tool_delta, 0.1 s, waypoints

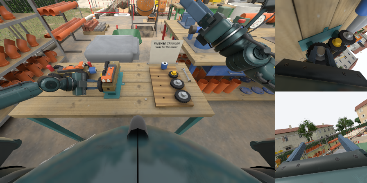R 159 39 361, -62 -44 66, 66 16 73, 110. L -241 391 382, 59 59 55, -1 -68 73, 27. Base. Head 0 50. Camera 1295, 0 77 64, 100 0 0

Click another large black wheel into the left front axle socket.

R456552497472492507500 L501500498500499500474 B500500499
